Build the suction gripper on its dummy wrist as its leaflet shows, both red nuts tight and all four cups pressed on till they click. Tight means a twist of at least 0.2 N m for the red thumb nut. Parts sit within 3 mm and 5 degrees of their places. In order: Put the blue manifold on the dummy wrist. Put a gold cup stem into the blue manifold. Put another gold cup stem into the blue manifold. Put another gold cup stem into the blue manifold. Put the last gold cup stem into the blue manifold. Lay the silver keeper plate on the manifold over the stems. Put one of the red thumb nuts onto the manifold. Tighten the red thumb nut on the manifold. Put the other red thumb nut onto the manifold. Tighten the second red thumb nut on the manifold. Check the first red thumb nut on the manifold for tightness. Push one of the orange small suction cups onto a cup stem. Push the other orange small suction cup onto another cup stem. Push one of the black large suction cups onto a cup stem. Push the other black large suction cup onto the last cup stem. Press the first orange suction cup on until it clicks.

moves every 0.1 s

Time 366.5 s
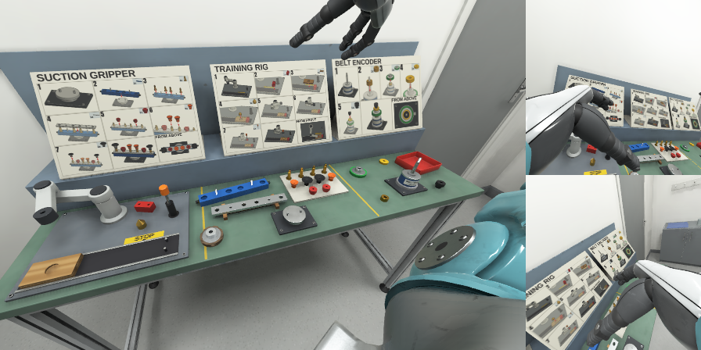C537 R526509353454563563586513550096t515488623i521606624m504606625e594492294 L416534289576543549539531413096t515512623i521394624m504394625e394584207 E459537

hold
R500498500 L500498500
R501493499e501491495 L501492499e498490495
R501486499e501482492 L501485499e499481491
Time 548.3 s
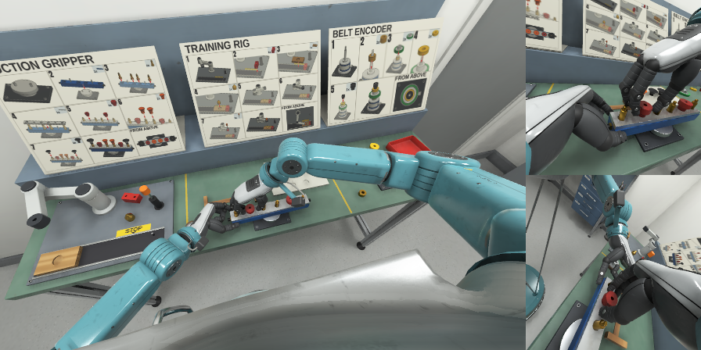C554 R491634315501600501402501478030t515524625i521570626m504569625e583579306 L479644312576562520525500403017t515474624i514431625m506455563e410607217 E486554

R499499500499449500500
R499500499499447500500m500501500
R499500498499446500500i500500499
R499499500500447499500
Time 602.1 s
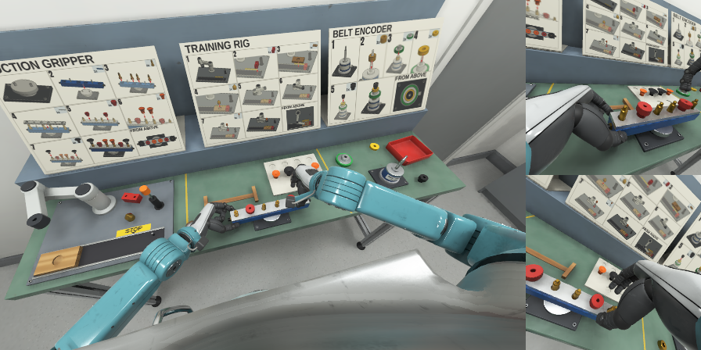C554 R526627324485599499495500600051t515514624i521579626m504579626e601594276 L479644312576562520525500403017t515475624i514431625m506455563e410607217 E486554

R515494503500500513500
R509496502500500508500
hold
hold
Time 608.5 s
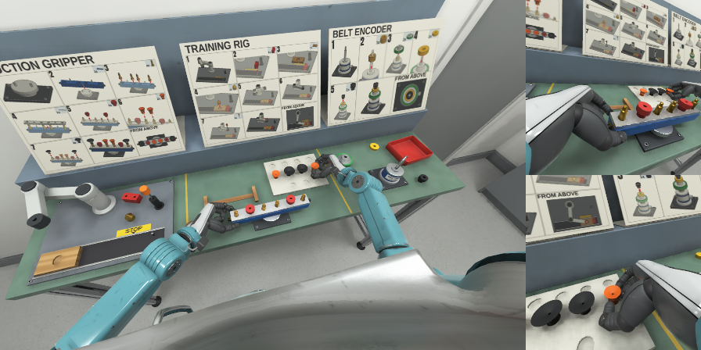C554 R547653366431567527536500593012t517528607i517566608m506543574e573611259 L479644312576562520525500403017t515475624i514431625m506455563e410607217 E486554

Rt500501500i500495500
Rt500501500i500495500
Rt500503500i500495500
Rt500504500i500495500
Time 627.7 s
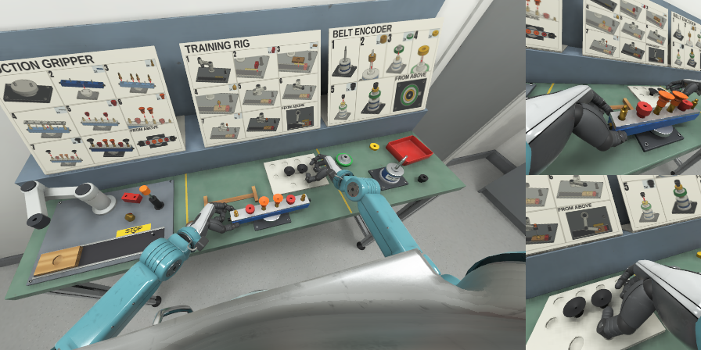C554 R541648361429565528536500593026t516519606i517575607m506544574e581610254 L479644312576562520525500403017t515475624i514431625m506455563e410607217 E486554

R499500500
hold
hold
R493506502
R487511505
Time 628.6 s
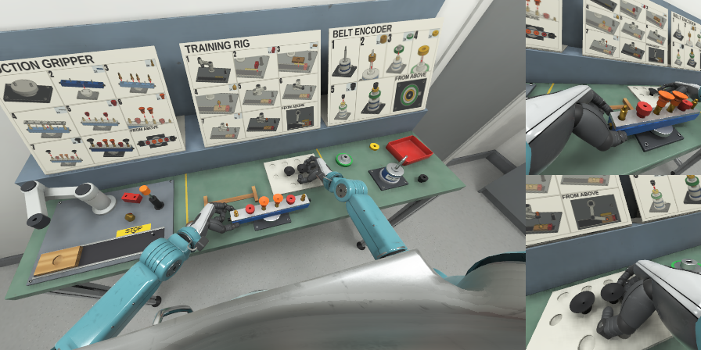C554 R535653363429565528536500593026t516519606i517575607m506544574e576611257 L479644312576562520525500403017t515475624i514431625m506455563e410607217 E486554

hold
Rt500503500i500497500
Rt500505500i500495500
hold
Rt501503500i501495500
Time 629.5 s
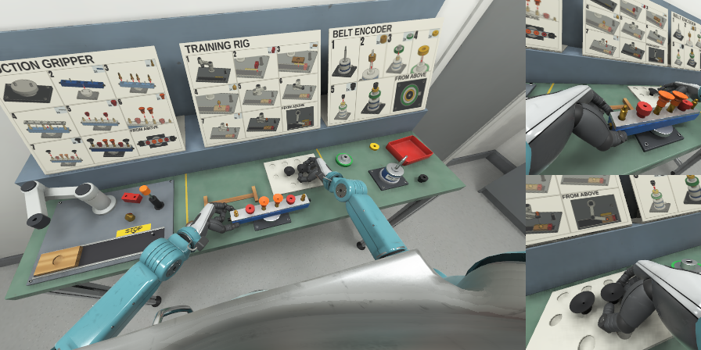C554 R535653363429565528536500593014t517526607i518565607m506544574e576611257 L479644312576562520525500403017t515475624i514431625m506455563e410607217 E486554

Rt500504500
Ri501495500
Rt501504500i501494500
Rt501503500
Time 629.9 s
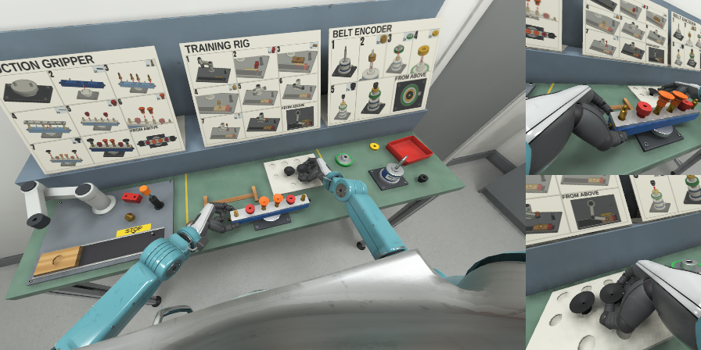C554 R535653363429565528536500593007t517530607i518559609m506544574e576611257 L479644312576562520525500403017t515475624i514431625m506455563e410607217 E486554

Rt500504500i500500499
Rt500504500i500501499
Rt500501499i500496498
Rt500503497i501492497m500500498 Lt503464485
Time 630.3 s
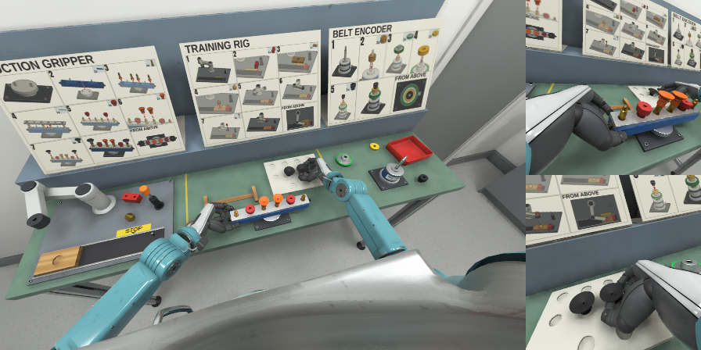C554 R535653363429565528536500593005t517532607i518559608m506544574e576611257 L479644312576562520525500403017t515475624i514431625m506455563e410607217 E486554

Rt501506496i502489495m500500497
Rt501507496m500500497
Rt501507496i502490495m500500497
Rm500500497
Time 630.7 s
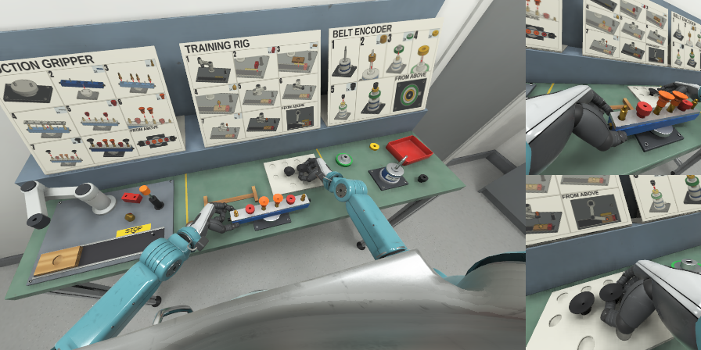C554 R535653363429565528536500593004t518533606i519559608m506544570e576611257 L479644312576562520525500403017t515475624i514431625m506455563e410607217 E486554

Rm500500497
Rm500500497
hold
R500498500m500500497
R500491500
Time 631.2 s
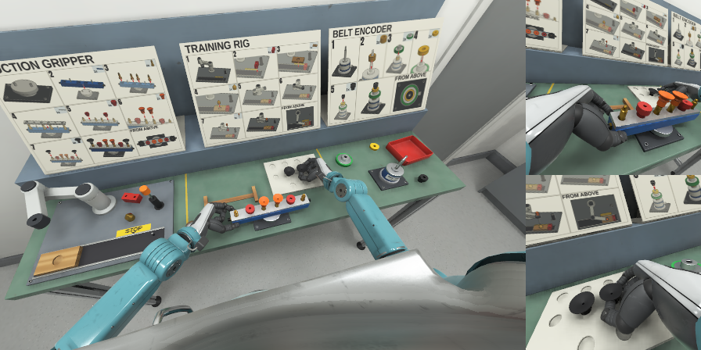C554 R535653363429565528536500593004t519533606i519559608m506544566e576611257 L479644312576562520525500403017t515475624i514431625m506455563e410607217 E486554

R500481499m500500497
R499468497500499500500
R499459495
R499454491500498500500m500501499
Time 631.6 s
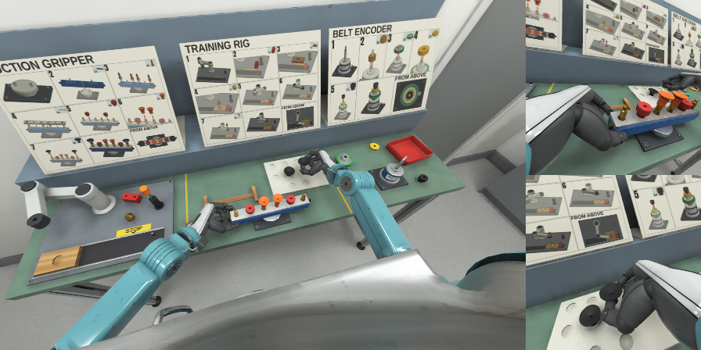C554 R535640362429565527536500593004t519533606i519559608m506544564e576611254 L479644312576562520525500403017t515475624i514430625m506455563e410607217 E486554

R497456485500497500500
R496470472500495500500
R494486459500493501500
R493496452500492501500
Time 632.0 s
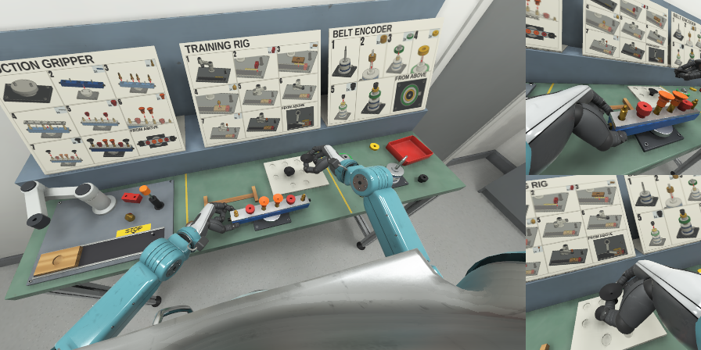C554 R533627350427565522529500596005t519533606i519559608m506545563e580611246 L479644312576562520525500403017t515474624i514430625m506455563e410607217 E486554

R493499451500491500500
R493501455500492500500
R494504462500494501500
R496507474
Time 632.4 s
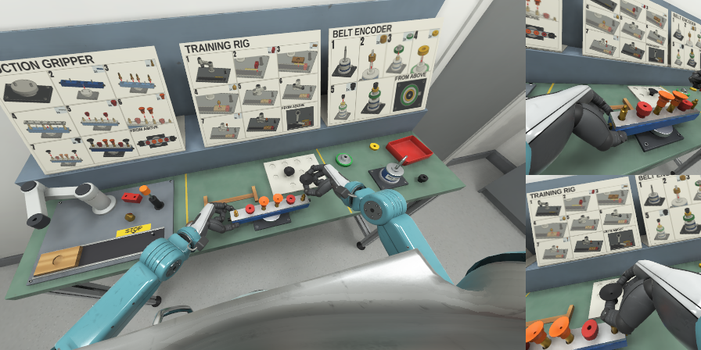C554 R530627330425564515519500598005t519533606i519559608m506545563e586606231 L479644312576562520525500403017t515474624i514430625m506455563e410607217 E486554

R498508485500498500500
R499507493
R500506498
R500504500
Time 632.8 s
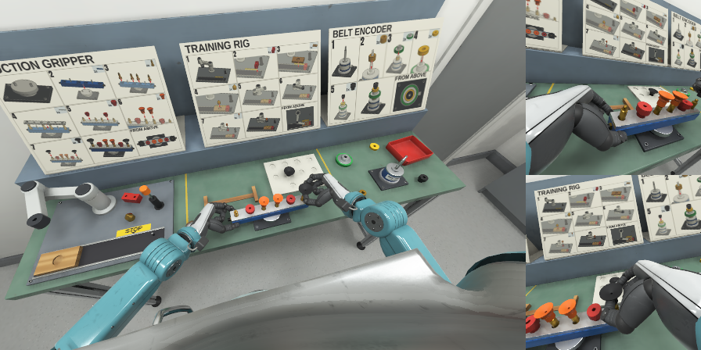C554 R530630326425564514518500598005t519533606i519559608m506545563e587605227 L479644312576562520525500403017t515475624i514431625m506455563e410607217 E486554

hold
Rt499506497
hold
hold
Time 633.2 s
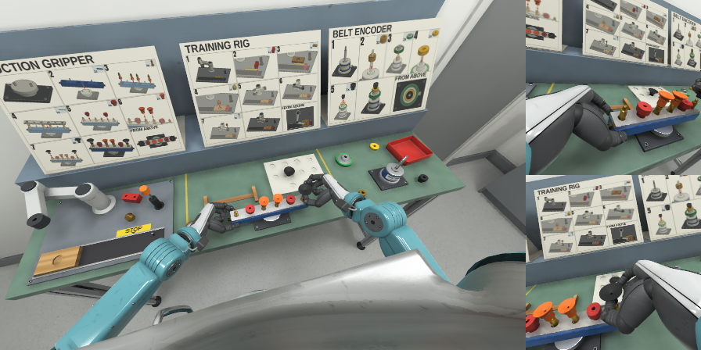C554 R530631326425564514518500598005t518533606i519559609m506545563e587605227 L479644312576562520525500403017t515475624i514430625m506455563e410607217 E486554

R500503501503500503500
R501505501505500504500
R502506500504500503500
R501505500
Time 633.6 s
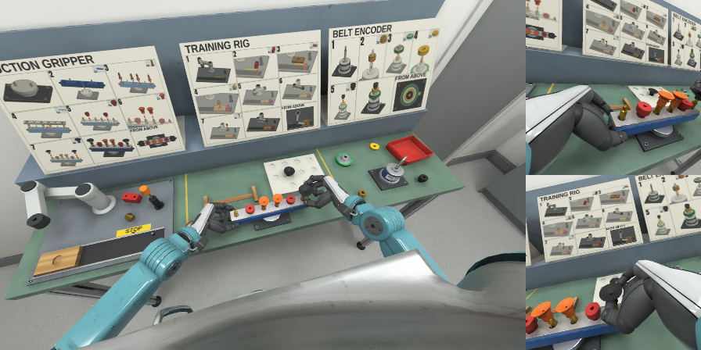C554 R530632326422561517518496598004t518533606i519559609m506545563e589604227 L479644312576562520525500403017t515474624i514430625m506455563e410607217 E486554

R500503500
R500502500
hold
R500501500
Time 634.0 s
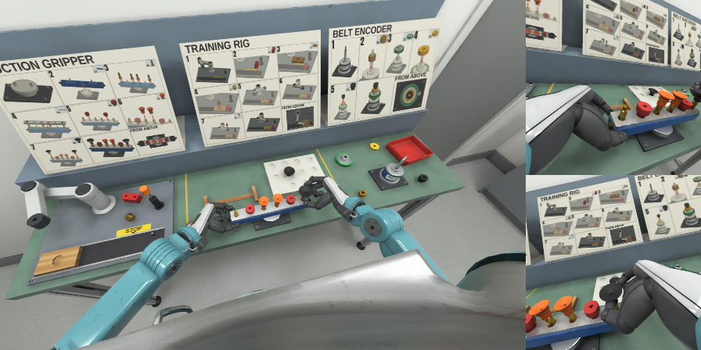C554 R530633326422560517518495598004t518533606i519559609m506545563e590604227 L479644312576562520525500403017t515475624i514431625m506455563e410607217 E486554

hold
hold
R500502500
R500504500
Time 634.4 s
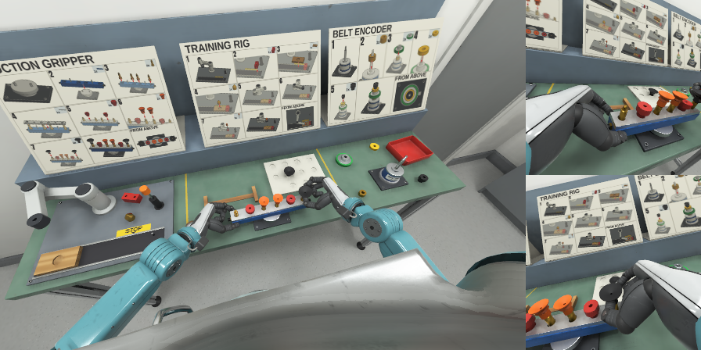C554 R530634326422560517518496598004t518533606i519559609m506545563e590604227 L479644312576562520525500403017t515475624i514430625m506455563e410607217 E486554

R500505500
R500505500
hold
hold
R500501499
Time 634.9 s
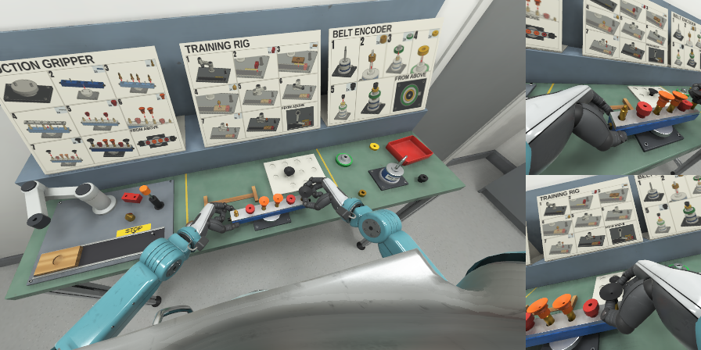C554 R530635327422560517518495598004t519533606i519559608m506545563e590604227 L479644312576562520525500403017t515475624i514430625m506455563e410607217 E486554

R500498499
R500497500
R500496500
hold
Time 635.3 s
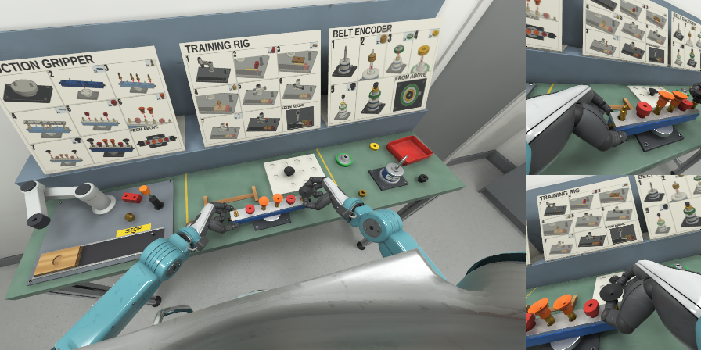C554 R530634326422560517518496598004t518533607i519559609m506545563e590604227 L479644312576562520525500403017t515475624i514430625m506455563e410607217 E486554

R500498500
hold
hold
hold
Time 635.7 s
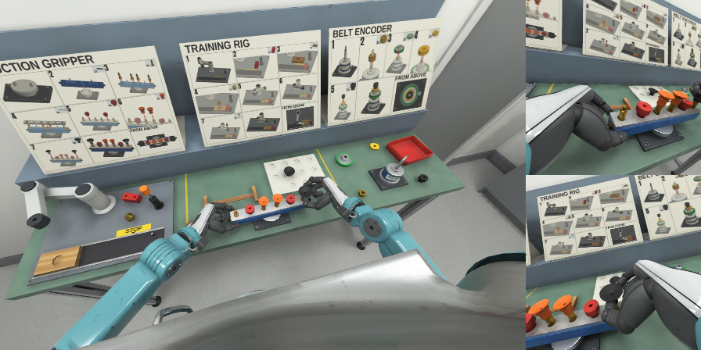C554 R530634326422560517518496598004t518533607i518559609m506545563e589604227 L479644312576562520525500403017t515474624i514430625m506455563e410607217 E486554

R501500500t500503498i501494497
R501502500t501500500i500499500
Rt500499500i500501500
Rt500498500i500502500
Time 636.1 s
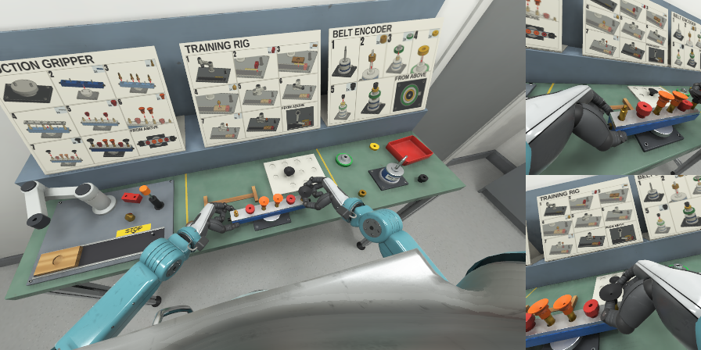C554 R530634326422560517518495598006t518532607i518560609m506545563e590604227 L479644312576562520525500403017t515475624i514430625m506455563e410607217 E486554

Rt500497500i500502499
R502499499t500496501i500503499
R507494498t499492500i499509499m500499504
R511488499t498489499i498513499m500500506
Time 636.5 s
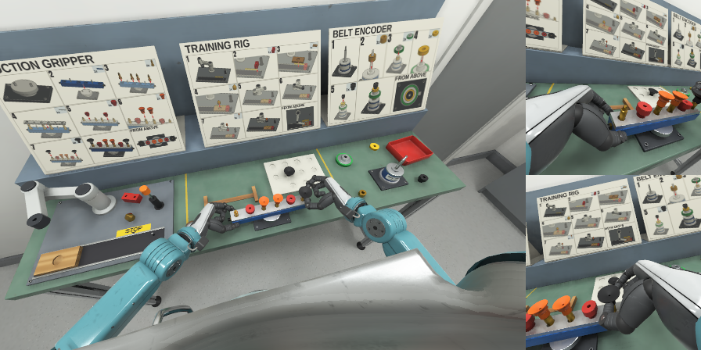C554 R532632326422560517518495598016t517525607i518567608m506544565e591603226 L479644312576562520525500403017t515474624i514430625m506455563e410607217 E486554

R511482507499502500500t497491499i498513499m500500506
R508480517499504499500t498492499i498509499m500500506
R502488532498506499500t500497500i500503500m500499505
R497500544497508499500t501500500i500499500m500499504
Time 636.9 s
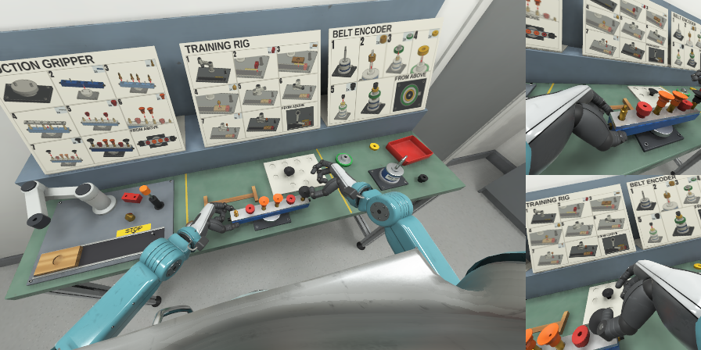C554 R535626336424561521524497597029t516517607i516577608m506544572e589605232 L479644312576562520525500403017t515474624i514430625m506455563e410607217 E486554

R496517544497508498500t501502500
R496531538498507498500
R496538531499506498500t501501500m500500501
R494538527499505499500t499501500
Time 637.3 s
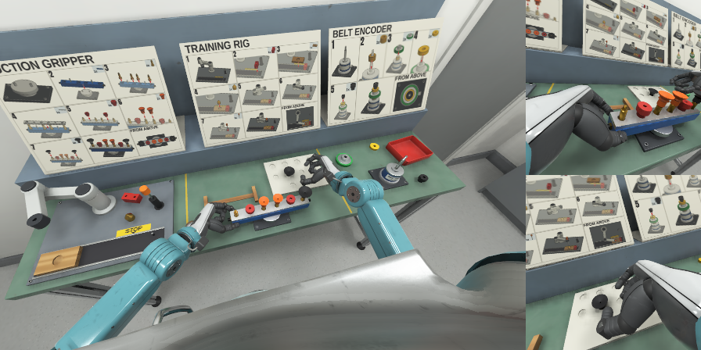C554 R533640352427564526533500594026t517519607i516575608m506543574e578611245 L479644312576562520525500403017t515475624i514431625m506455563e410607217 E486554

R491530519499504499500e485503517
R490521512e493501512
R492513506e496501507
R495507503e496501503
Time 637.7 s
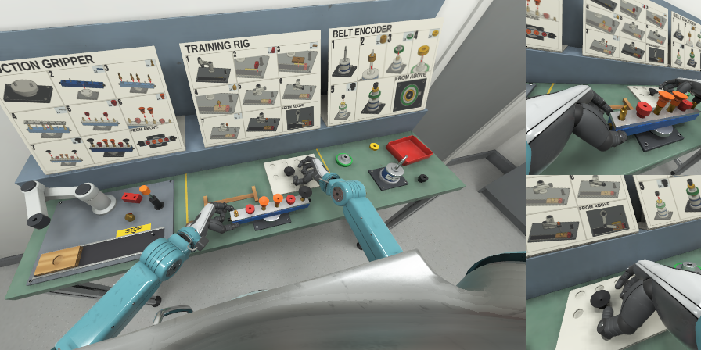C554 R529648357428564527536501593025t516519607i516575608m506543574e574612251 L479644312576562520525500403017t515475624i514431625m506455563e410607217 E486554

R497504501e496501501
R498502501e497500500
Re499500500
R500500500
hold
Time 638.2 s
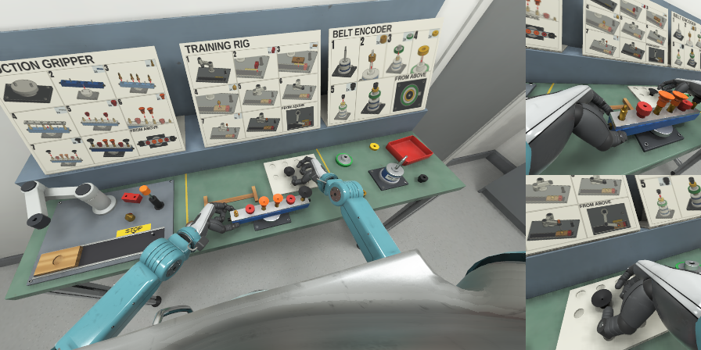C554 R529648358429564527536500593025t516519607i516575608m506543574e573612252 L479644312576562520525500403017t515475624i514431625m506455563e410607217 E486554

hold
R493506502e499500504
R487511505e498500509
R486512506e498499511
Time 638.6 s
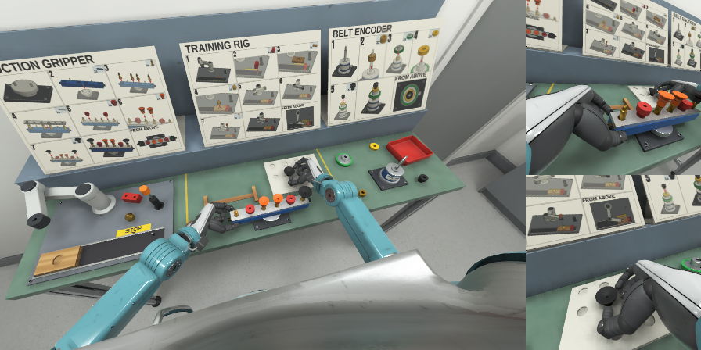C554 R525651359429564527536501593025t516519607i516575608m506543574e573612254 L479644312576562520525500403017t515475624i514431625m506455563e410607217 E486554

R489510504e499499509
R494505502e500499505
R498501501e500500502
hold
hold
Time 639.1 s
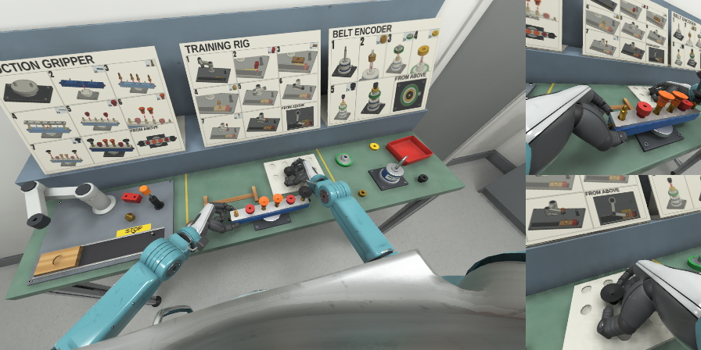C554 R523653360429565527536500593025t516519607i516575608m506543574e572612256 L479644312576562520525500403017t515474624i514430625m506455563e410607217 E486554

Rt501504500i501495500
hold
Ri501495500
Ri500495500
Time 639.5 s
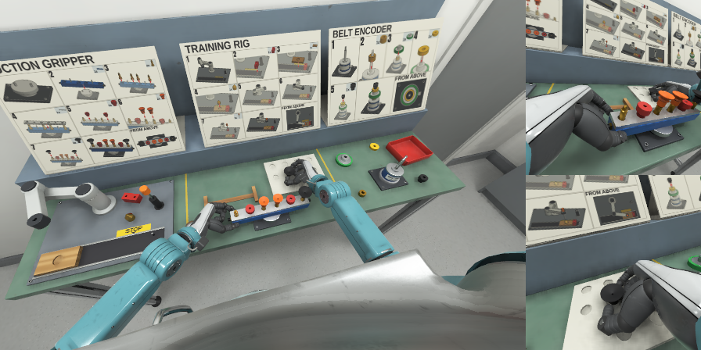C554 R523653360429565527536500593019t517523607i517570608m506543574e572612256 L479644312576562520525500403017t515474624i514430625m506455563e410607217 E486554

Ri500495500
Rt500503500i500495500
Rt500503500i500495500
Rt501504500i501495500
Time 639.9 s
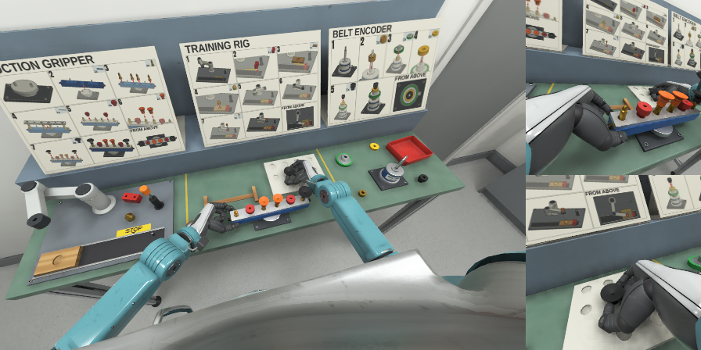C554 R523653360429565527536500593013t517526607i518564608m506543574e572612256 L479644312576562520525500403017t515474624i514430625m506455563e410607217 E486554

Rt501504500i501495500
Rt501504500i501495500
Rt500504500i500495500
Rt500504500i500495500
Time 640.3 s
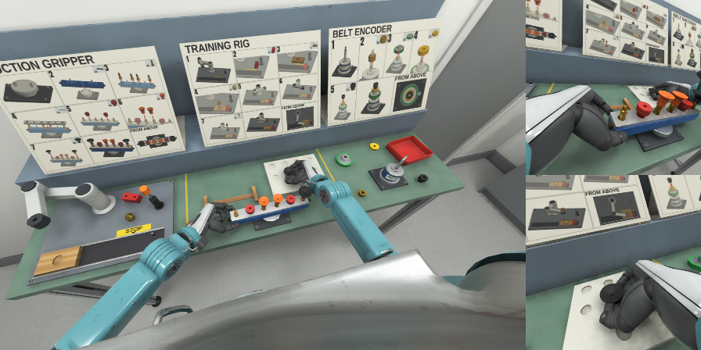C554 R523653360429565527536500593006t518530607i518559608m506543574e572612256 L479644312576562520525500403017t515475624i514431625m506455563e410607217 E486554

Rt500500499i500499499
Rt500502498i501497498m500500499
Rt500505497i501494496m500500497
Rt501508497i502492496
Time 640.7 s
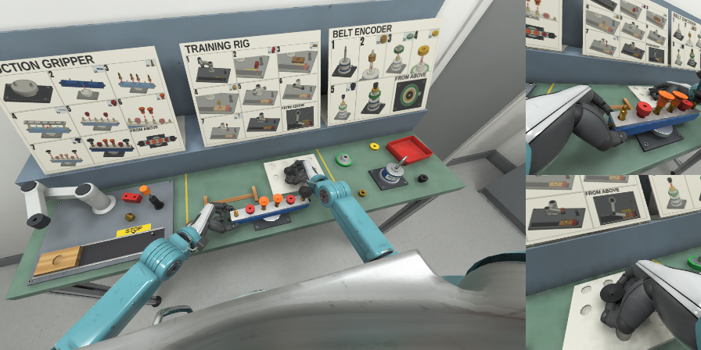C554 R523653360429565527536500593005t517532606i518558608m506544572e572612256 L479644312576562520525500403017t515475624i514431625m506455563e410607217 E486554

Rt501506497m500500497
Rt501507497i502490495m500500497
Rm500500497
Rm500500497
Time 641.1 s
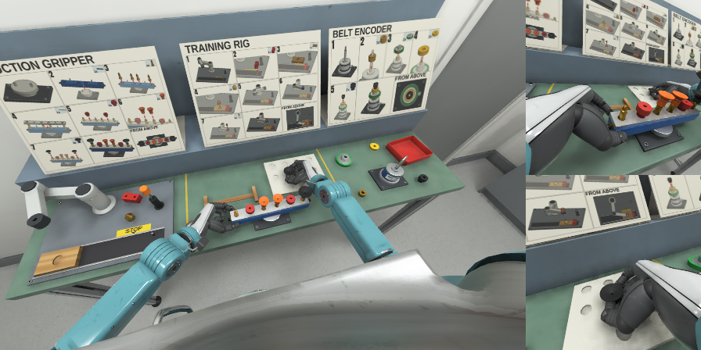C554 R523653360429565527536500593004t518533606i519559608m506544569e572612256 L479644312576562520525500403017t515475624i514431625m506455563e410607217 E486554

Rm500500497
R500495500
R500486500m500500497
R499474499
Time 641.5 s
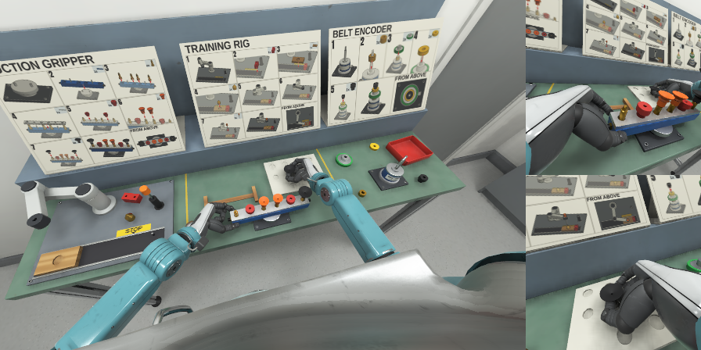C554 R523649360429565527536500593004t518533606i519559608m506544566e572612256 L479644312576562520525500403017t515474624i514430625m506455563e410607217 E486554

R497464497500498500500m500500497
R496456496500497500500
R496452496500496500500e511497505
R490457490500494500500m500501499
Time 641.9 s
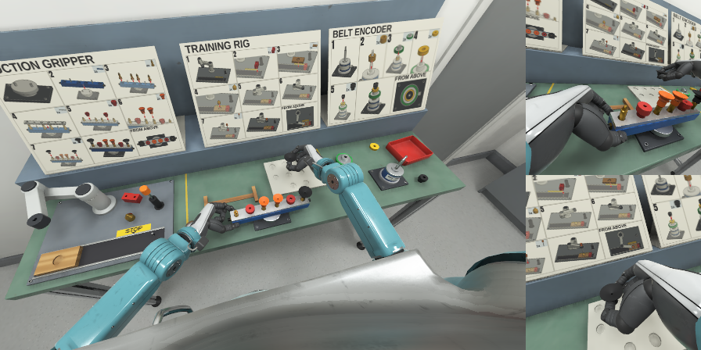C554 R521630358428565524531500595004t518533606i519559608m506544563e575612256 L479644312576562520525500403017t515475624i514431625m506455563e410607217 E486554

R480470479500490500500
R472484470500488500500
R468494466500487500500
R466499465500486501500
